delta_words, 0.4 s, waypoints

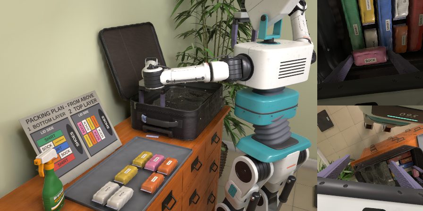R 444 236 1544, 0 100 0, -86 0 -51, 128. L -37 575 1466, 0 100 0, 89 0 -46, 111. Base. Camera 687, 0 35 94, 100 0 0

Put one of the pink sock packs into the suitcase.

R right 0 L right 1 down 22 tipaway 0 open 15 B500500500
